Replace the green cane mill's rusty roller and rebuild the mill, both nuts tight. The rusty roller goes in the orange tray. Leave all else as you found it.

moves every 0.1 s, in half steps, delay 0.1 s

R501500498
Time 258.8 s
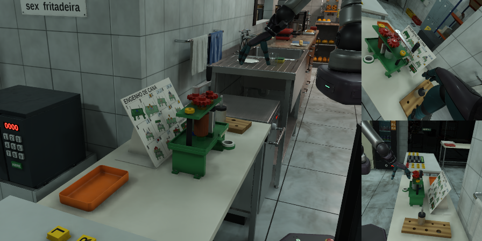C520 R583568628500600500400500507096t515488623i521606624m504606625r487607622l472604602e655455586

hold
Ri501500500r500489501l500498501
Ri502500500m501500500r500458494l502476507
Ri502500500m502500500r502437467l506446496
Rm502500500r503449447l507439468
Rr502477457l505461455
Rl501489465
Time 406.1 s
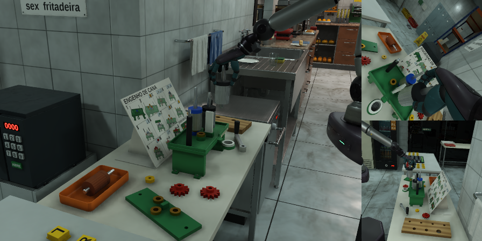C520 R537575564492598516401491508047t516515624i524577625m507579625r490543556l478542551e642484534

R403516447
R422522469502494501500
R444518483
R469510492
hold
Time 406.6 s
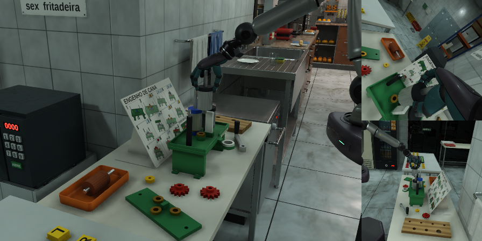C520 R522579558492598516400491504047t516515624i524577625m507579625r490543556l478542551e631486536

Rt501535490m499483496
hold
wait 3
R504494500
R503494502
hold
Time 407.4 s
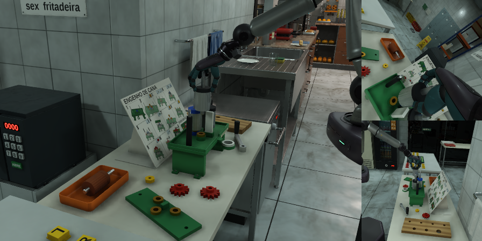C520 R521580558491598516401491504047t515515624i524577625m506579626r490543556l478542551e629487537

hold
hold
R503506499
R503518499
R503538499
R501554498503500499500
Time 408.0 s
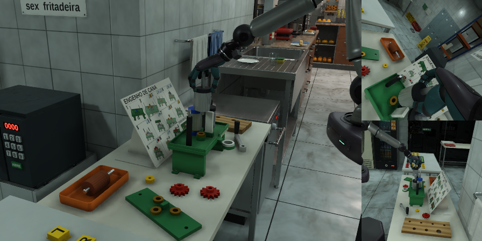C520 R521582558491598516401491504047t515515624i524577625m506579626r490543556l478542551e627487537

R501564498
R501566498504500500500
R501558498
R501546498
R501534498503500499500
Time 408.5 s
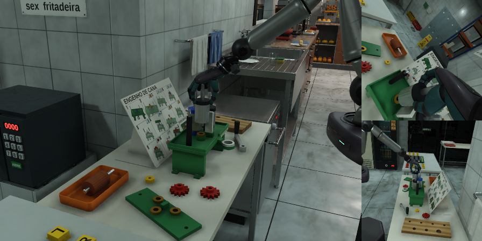C520 R521593558492598517400491504047t515515624i524577625m506579626r490543556l478542551e621489537

R502524501
R503520499
R503522499
R503524499
R503524499
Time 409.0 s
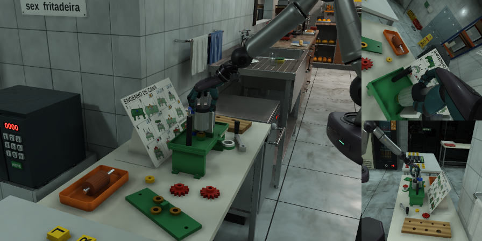C520 R521600558492598518400491504047t515515624i524577625m506579626r490543556l478542551e615491537

R503522499
R503518499
hold
hold
hold
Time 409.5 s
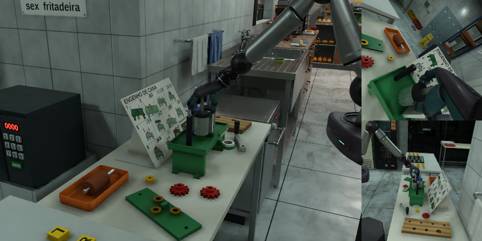C520 R521605558492598518400491503047t515515624i524577625m506579626r490543556l478542551e613493536

hold
R503498499t501518497i499492499m500491498
R503496499t500499500i500499500m500499500
R503486499t500498500i500502500m500502500
R503474499t500496500i500504500m500504500
R503450499t500490500i500510500m500510500r500499502l500499501
R503432499i500511500m500509500r500496503l501497503
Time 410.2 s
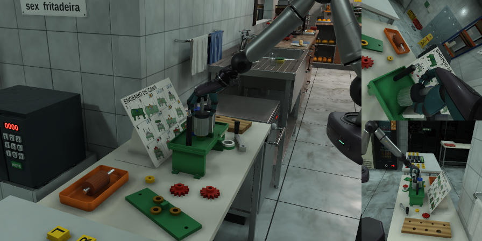C520 R521602558492598519400491503058t515510624i524582625m506584626r490543556l478542551e615492536

R503416499t500495500i500506500m500504500r500499505l500499504
R503412499t500501500i500501500r500499503l500499503
R503424499t500502500m500498500r500501505l500501504
R503442499i500499500l501499504
R503464499m500499499r500501503l501499504
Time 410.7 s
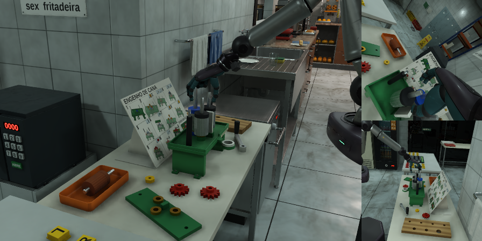C520 R521588558492598519400491504067t515506624i524588626m506588626r490541562l478540556e623488536

Rr500500502
hold
hold
Rr500499501
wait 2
Rt500498500i500502500m500501500r500500501
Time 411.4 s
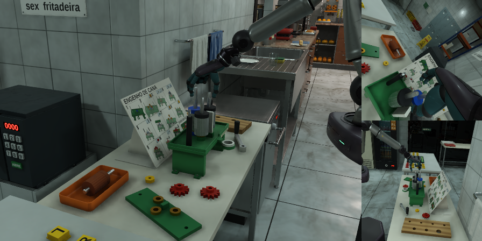C520 R521585558492598519400491503066t515506624i524588625m506587625r490540566l479539559e625487536

Rt500493501i499509501m500506501r500498512l501499504
Rt500486500i498514500m499513501r498511540l501501526
Rt500485498i497513498m498516500r495544553l497524546
Rt500489498i498509498m498513499r496567540l491558539
Rr499550516l491559518
Rr501527500l497537499
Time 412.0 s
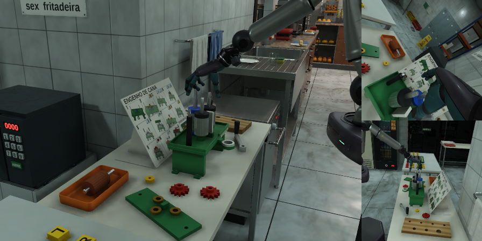C520 R521585558492598519400491503096t515489623i521605624m504605625r486591624l473577610e625487536

Rr501509498l501514495
Rl501508496
hold
R499502497
R495506490498498499500
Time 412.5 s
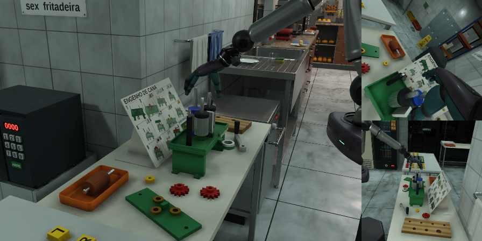C520 R521585558492598519400491503096t515488623i521606624m504607625r487606622l472603603e625487536

R487518472498494499500
R478530453497492498500
R468546432497486498500
R461560413493482496500
R456570398493478496500
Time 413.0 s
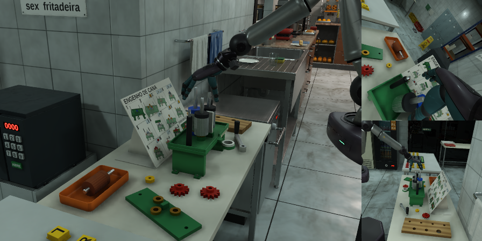C520 R518589552492598517400492500096t515488623i521606624m504607625r487606622l472604602e621489536

R455576393492474495500
R455578388490472494500
R455580388490470494500e421558530
R457580386490468494500e419566533
R458580387490466494500e418574535
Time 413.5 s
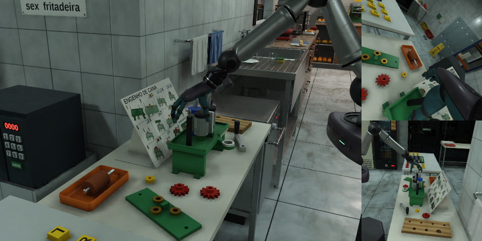C520 R508605530494599510402496482096t515488623i521606624m504607625r487606622l472604602e604499539

R458580387488466492500
R457582389488466492500
R458582387488466492500
R457580386488466492500
R458580387488468492500
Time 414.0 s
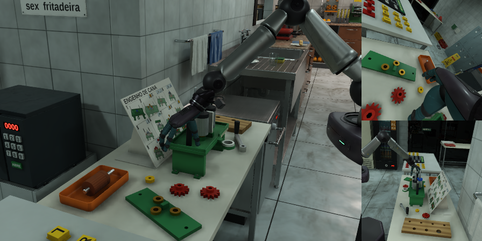C520 R499621508499600502408500460096t515487623i521606624m504607625r487606622l472604602e587516545

R457580389490470494500
R459582390490472494500
R461586391492472495500
R468586398492476495500
R475584413493480496500
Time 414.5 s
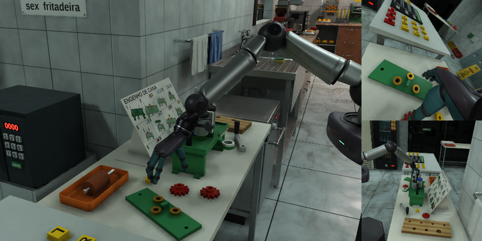C520 R491637486504600496418501442096t515487623i521606624m504607625r487606622l472604602e573539542

R484572433495484497500
R491556451
R497536472497494501500
R500518486
hold
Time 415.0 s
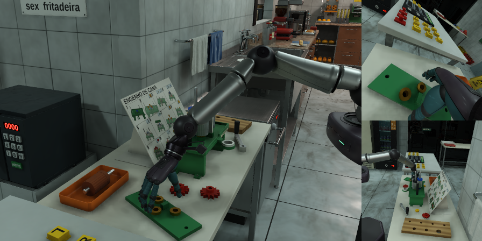C520 R488649475507600493424501435096t515487623i521606624m504607625r487606622l472604602e568551538

hold
hold
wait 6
R502504501
R501510503
R498522503
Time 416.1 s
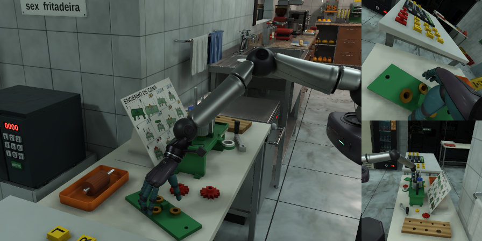C520 R488650475506600493424500435096t515487623i521606624m504607625r487606622l472604602e568552538

R497528505500498500500
R497528505
R497524505
hold
hold
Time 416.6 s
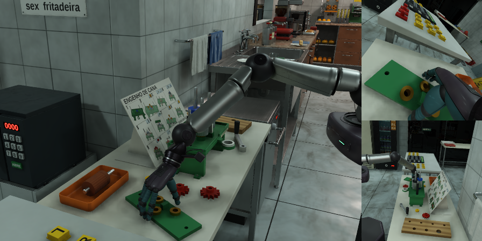C520 R487655475507600493424500435096t515487623i521606624m504607625r487606622l472604602e567557538

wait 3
Rt500503501i500497501m500498500r500499500l500499501
Rt500510501i500492501m500494500r500495500l500496502
R503500502t500510501i500492501
R503500502499502502500i500494500m500494500r500495500l500499501
Rt500501500i500499500m500494500r500495500
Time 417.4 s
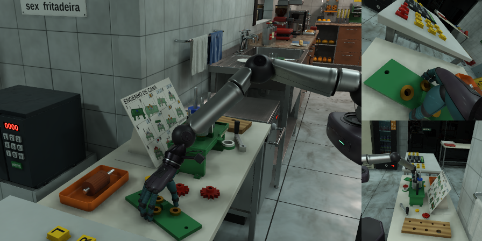C520 R487656475506600493424500435089t515496624i521599625m504601625r487602622l472600604e567557538

Rm500494500r500495500
R502498501t500504501i500497501m500499501r500493500l500497502
Rt501522502i500488502m500496501r500498500l501492504
Rt502540498i499479501m500491500r500495501
Rt503552492i499473500m500486499r501493501
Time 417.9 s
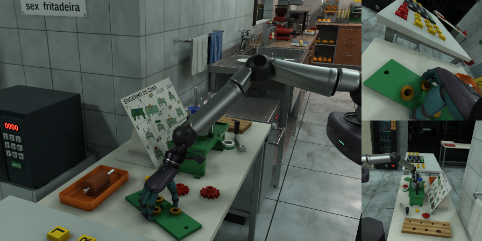C520 R487656475506600493424499435086t515497624i521597625m504598625r487598621l472597606e567557538

hold
Ri499472500m500486500
R502498501500500500500t503549492
R502496501
R502492501
R502478501
R502462501500502500500
R502436504500506500500
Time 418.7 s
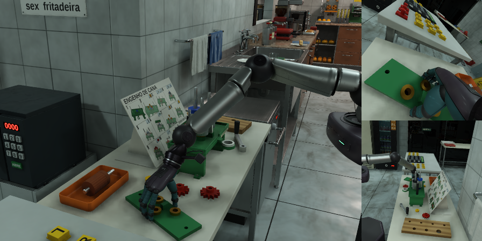C520 R487655476506600493424500435083t516500624i521598625m504598625r487598621l473593608e567556538

R502412511500512500500
R505384529500518500500
R507368548500524500500
R512360570500528500500t501549493m501485500
R516362582502530501500
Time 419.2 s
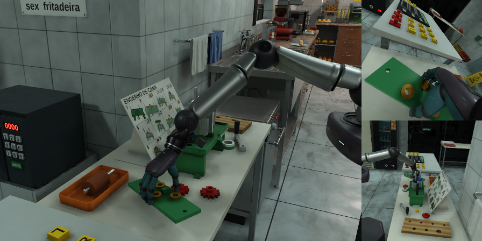C520 R488638480506600492418500443083t516500624i520598625m503598625r487598621l473593608e572538540

R519366593502532501500
R520368598502532501500
R520370601500534500500t500549492
R523370601500536500500e577410517
R523370598500536500500e580414509
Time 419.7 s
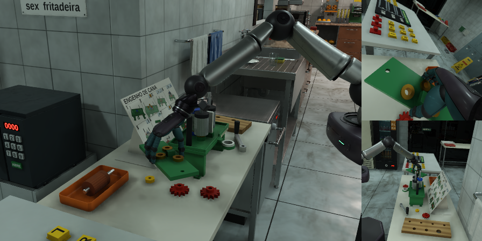C520 R490616495504600492409500459083t516499625i520598625m504598625r487598621l473593608e583520543

R524368596500538500500
R525368597502540501500
R530370598502542501500
R533376600502542501500
R539382606501544498500
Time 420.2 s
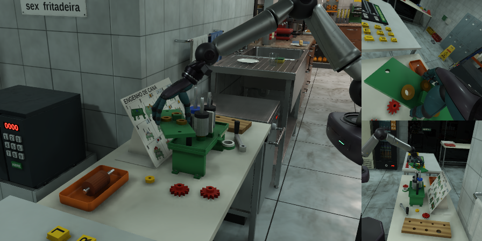C520 R495590516501600491401499487083t515499624i521597625m504598625r487598621l473593608e603500542

R543396614501544498500
R550410622501544498500
R559430631500544500500
R564450637502542501500
R569472640502540501500
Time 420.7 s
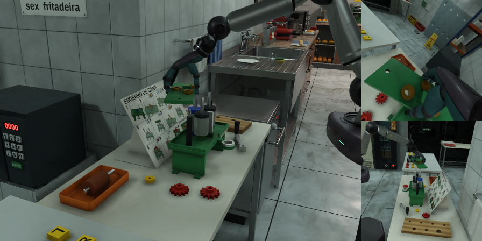C520 R504573538499600491401500516083t515499624i521597625m504598625r487598621l473593608e617491538

R569488640502536501500
R564504629501532498500e535492516
R557512615501526498500e525498521
R544514588500518500500
R532512561500512500500
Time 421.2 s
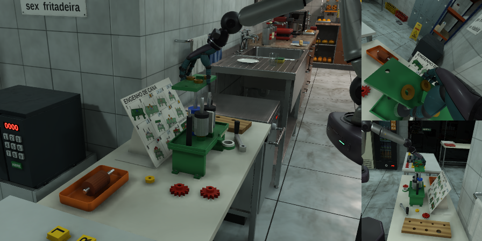C520 R515573561497600492407500536083t515499624i521597625m504598625r487598621l473593608e624489539

R522506533
hold
hold
R502492501503500499500t500549492i501472500r500492501
hold
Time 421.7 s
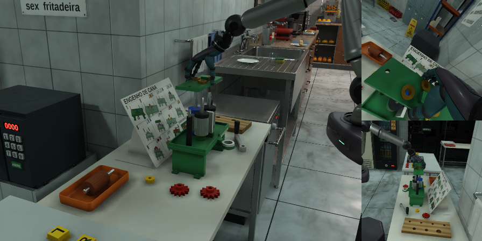C520 R519575569496600491409500541083t515499624i521597625m504598625r487598621l473593608e626489541

hold
hold
hold
R504496498506502499500t502549493
R505498496509504497500
R505506496
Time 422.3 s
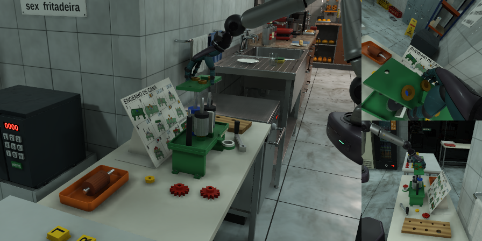C520 R519576569497600493409500541083t513499624i522597625m504598625r487599622l473593608e625489540

R505514496
R506526499t503549492
R504534500
R503540499
R503540499
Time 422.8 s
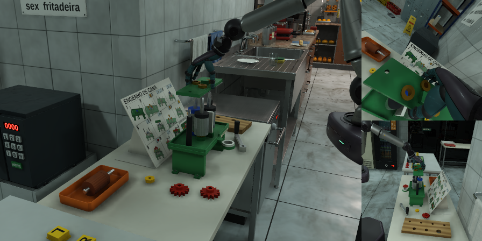C520 R519581569498600496409500542083t514499624i522597625m504598626r488599622l473593608e622490540

R503538499
R504530498
R503518499t504549492i499472500m500486499r499492501
hold
hold
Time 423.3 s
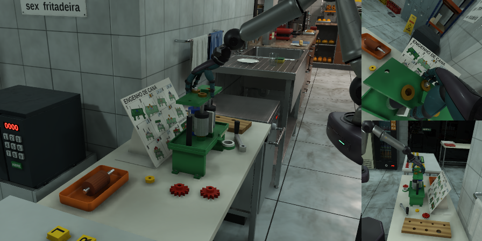C520 R519588569498600496409500542083t515499624i521597625m504598625r487598622l473593608e620491541

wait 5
R501492498
hold
hold
R501494498503498499500
R502498501t502549492r500493501
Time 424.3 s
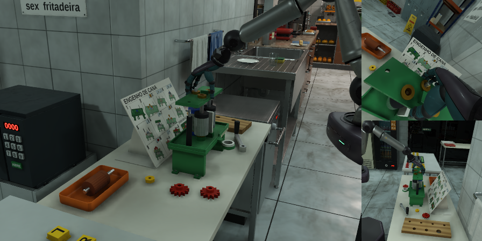C520 R519589569498600496409500542083t515499624i521597625m504598625r487598622l473593608e619491541

R502502501503496499500
R502506501
R503508499
R503510499
hold
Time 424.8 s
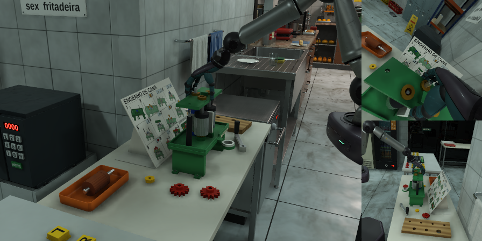C520 R519591569499600497409500541083t515499624i521597625m504598625r487598622l473593608e618492541

hold
R501498498
Rt501549492r501493501
hold
hold
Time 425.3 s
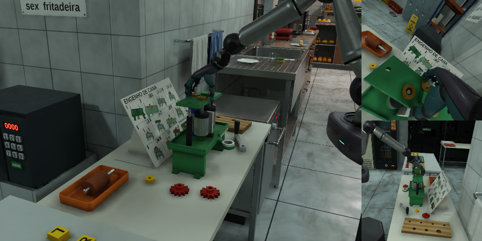C520 R519592569499600497409500541083t515499624i521597625m504598625r487598622l473593608e618492542

hold
R501490498504500500500
R499486497506500499500
R499480497509500497500
R498476496509500497500
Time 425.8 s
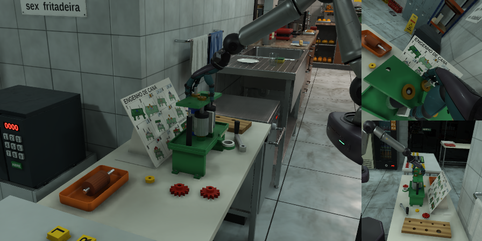C520 R519592569499600498409500541083t515499624i521597625m504598625r487598622l473593608e618492541

R498472496511498498500
R498472496511498498500
hold
hold
hold
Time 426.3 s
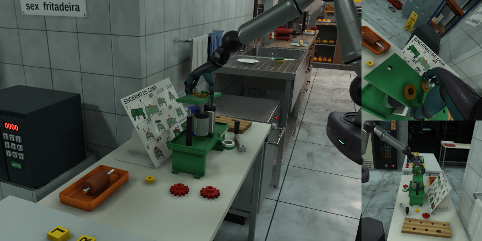C520 R519589569502600504409500541083t514499624i521597625m504598625r487592623l473593608e617491537

hold
hold
R499490494508500498500
R497492493514500497500
R497494491522500495500
R498494489522500495500
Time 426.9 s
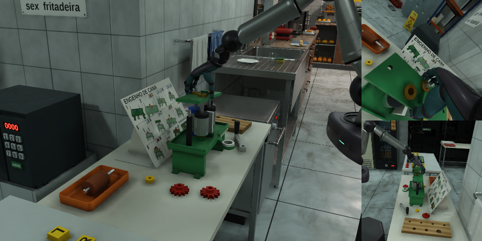C520 R519589569503600507409500541083t514499624i521597625m504598625r488592623l473593608e616490535

R498496492519498496500t503548493r500498499
R500498496
R502504501506500499500t505545488i498476497m501479498r500497499l500496501
R501512503t505545482i498475493m500471496r501493500l500485501
Rt504528486i499481494m500473496l499481501
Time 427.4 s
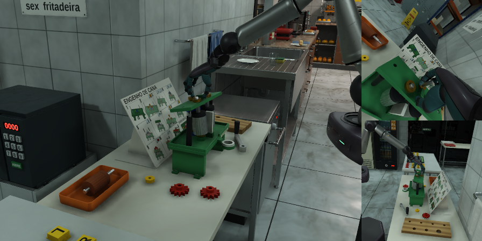C520 R518589568505598517408498540030t516536621i521570625m505591625r487591622l473591608e613490529

Rt504527487i500488497r501494500l499487499
Rt504528486i500496499m500473496l500494499
R502500501500500500500m499473496l500498500
hold
Rt505530485i500499500m500472495l500498500
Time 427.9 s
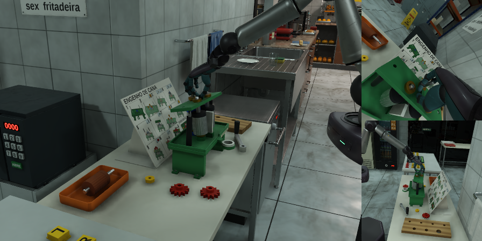C520 R518589568505598518408498540020t515536621i520552619m505589626r487589622l473572609e613490528

Rt505531484i500498500m500472495l500498500
Rt505532484l500497500
Rt505532483r501495499
Rm500471494
hold
Rr501494500
hold
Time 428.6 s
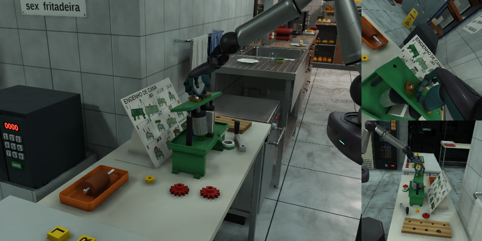C520 R518589568505598518408498540018t515535622i520549619m505588627r486588622l472568609e613490529

Ri500499499m499471494
Rt504532483
Ri500499500
hold
hold
Rt505533483
hold
Rl500499500
hold
Rm500470494
hold
Rr502494500
Rt504533482
hold
Rr502495500
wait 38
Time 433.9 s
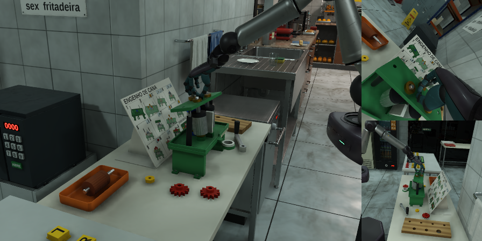C520 R518589568505598518408498540018t515536622i520549619m505589627r487589622l472568609e613490529

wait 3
Rt503529486m499475496r502495500
R503500502t501513495m500489499r501498500
R503498502t500499500i500501500m500501500r500501500l500501500
R503494502t500497500i500503500m500503500r500503500l500503500
R503492502t500495500i500505501m500504500r500505500l500505500
R503490502t499476501i500524505m500513499r500515499l500518500
Rt499458501i500536507m499517498r501513499l499525498
R503494499t500459500i500542505m499512499r501509499l500526494
Rt500475499i501532500m499504499r501504500l501517494
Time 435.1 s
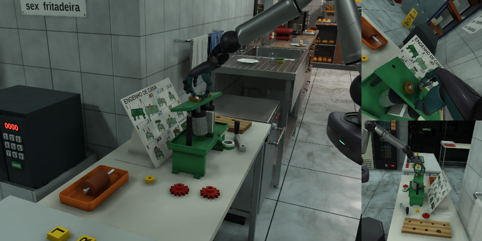C520 R518587568505598518408498540073t514504625i520579626m505605626r487604622l471590609e614490528

Ri501518498l501510495
Ri501508498
Ri500503499
hold
hold
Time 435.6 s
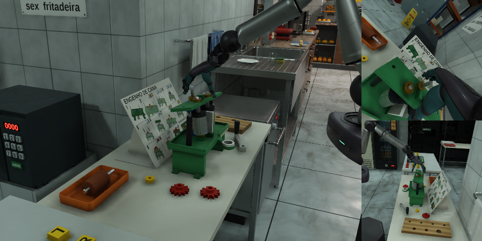C520 R518587568505598518408498540096t515488623i521605624m504606625r488607622l472604602e614490528

hold
hold
hold
R503500502
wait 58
R498500503491502499500
R496504507482506495500
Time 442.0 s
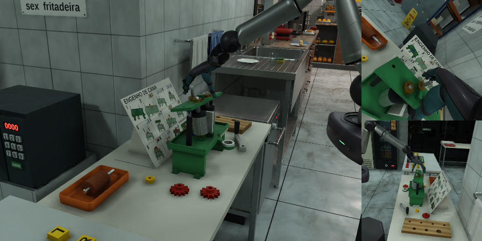C520 R518587568505598517409498540096t515488623i521605624m504606625r488607622l472604602e614490529

R491508513471510493500
R489512517463514491500
R488514518459514490500
R489514517459514490500
R490512515460514491500
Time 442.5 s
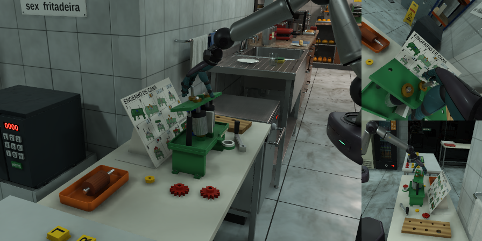C520 R516590570512599494412513546096t515488623i521605624m504606625r488607622l472604602e612494540

R491510513467512493500
R497514508477508495500
R502520501
R507528497
R508528495
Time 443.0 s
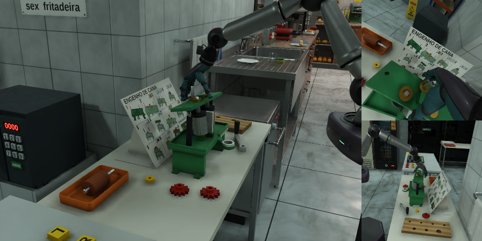C520 R516593571514597479416523548096t515488623i521605624m504606625r488607622l472604602e610499547

hold
R506512499
R503504499
hold
hold
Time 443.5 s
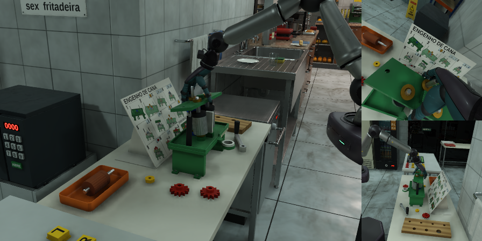C520 R516596571514597479416523548096t515488623i521605624m504606625r488607622l472604602e609499548

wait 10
Rt500509501i500493501m500495500r500495500l500497502
R501498498499502502500
Rt500508501i500493501m500495500r500496500l500497502
Ri500499500m500495500r500496500l500496502
R501498498500500500500t501500500i500501500m500495500r500496500
Rm500495500r500496500l500496502
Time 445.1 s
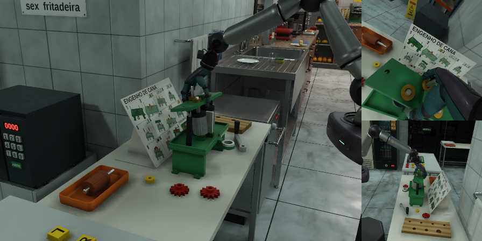C520 R516596571514597478416523549089t514496624i521599625m504600625r488601622l472600605e609499547

Rt501510501i500495501m500498500r500494500l500497501
Rt501529501i500485502m500494500r500497500
Rt502546496i499476501m500489500r500495501
R503498499t502550494i499474501m500487500r500493501
Rt503550493i499473501m500485500l500499501
hold
